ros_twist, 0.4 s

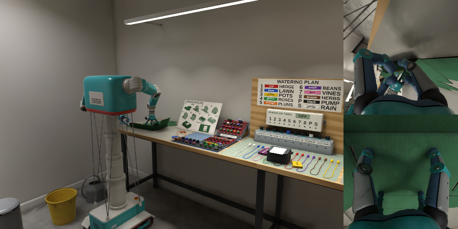R 472 -1 862, 0 0 -100, 65 76 0, 126, tips 0 -74 123, 73 0 122, 0 73 123, -73 0 122. L 327 206 894, 9 -69 -71, 6 72 -69, 7, tips 0 0 123, 19 0 91, 0 -20 91, -19 0 91. Base. Camera -1204 -1672 1454, 75 63 -20, 64 -77 -2

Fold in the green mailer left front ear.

right_twist: {linear: {x: 0.000, y: 0.000, z: 0.000}, angular: {x: 0.00, y: 0.00, z: 0.00}}
right_gripper: {position: 0.118}
right_thumb: {thumb_x: 0.000, thumb_y: 0.002, thumb_z: 0.001}
right_index: {index_x: 0.000, index_y: 0.000, index_z: 0.000}
right_middle: {middle_x: 0.000, middle_y: 0.000, middle_z: 0.000}
right_ring: {ring_x: -0.002, ring_y: 0.000, ring_z: 0.003}
left_twist: {linear: {x: 0.093, y: -0.038, z: 0.045}, angular: {x: 0.33, y: 0.03, z: -0.05}}
left_gripper: {position: 0.007}
left_thumb: {thumb_x: 0.000, thumb_y: 0.000, thumb_z: 0.000}
left_index: {index_x: 0.000, index_y: 0.000, index_z: 0.000}
left_middle: {middle_x: 0.000, middle_y: 0.000, middle_z: 0.000}
left_ring: {ring_x: 0.000, ring_y: 0.000, ring_z: 0.000}
cmd_vel: {linear: {x: 0.000, y: 0.000}, angular: {z: 0.000}}
